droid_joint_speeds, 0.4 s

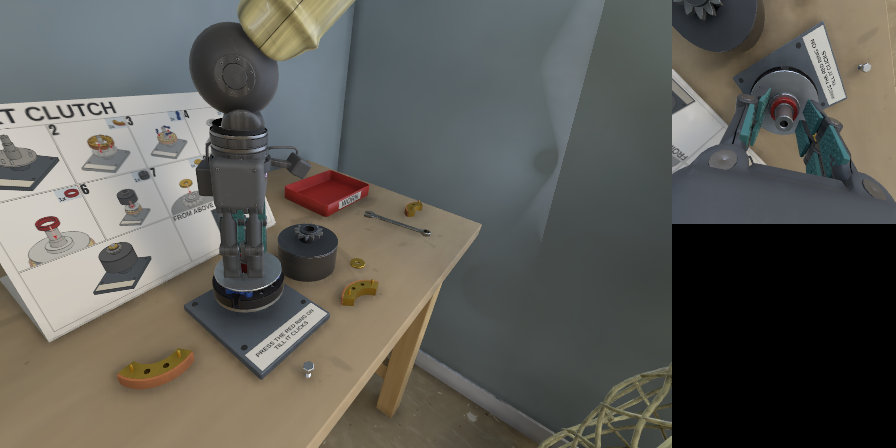R joints 130 10 3 88 -13 -43 7, 837 -294 108, 0 0 -100, 5 100 0, 46. Torso joints 668. Camera 804 76 375, -20 -84 -50, -98 18 10

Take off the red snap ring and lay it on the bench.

[0.01, -0.01, 0.00, 0.01, 0.00, 0.01, 0.01, 0.82, 0.000]
